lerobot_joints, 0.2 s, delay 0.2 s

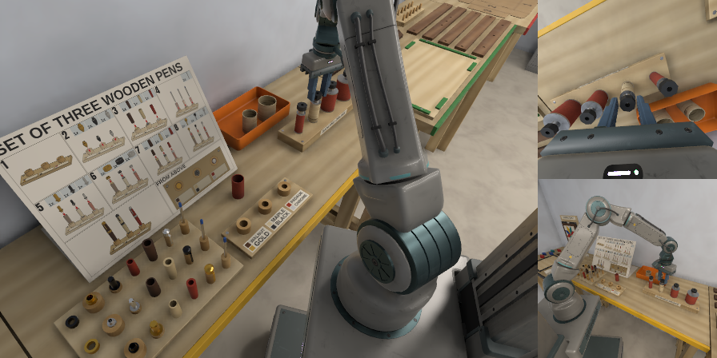R joints 47 36 -33 93 23 57 136, 248 -513 981, 1 -1 -100, 68 73 0, 33. Torso joints 524. Base. Camera 217 312 1495, 12 -67 -73, -97 -23 5
{"j1.pos": 46.7, "j2.pos": 36.4, "j3.pos": -33.4, "j4.pos": 92.7, "j5.pos": 23.1, "j6.pos": 57.3, "j7.pos": 135.8, "grip.pos": 30, "t1.pos": 524.4, "forward.pos": 0.0, "left.pos": 0.0, "turn_left.pos": 0.0}

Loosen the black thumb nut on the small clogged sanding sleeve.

{"j1.pos": 44.7, "j2.pos": 37.4, "j3.pos": -36.6, "j4.pos": 92.4, "j5.pos": 25.5, "j6.pos": 58.3, "j7.pos": 147.5, "grip.pos": 0, "t1.pos": 524.4, "forward.pos": 0.0, "left.pos": 0.0, "turn_left.pos": 0.0}
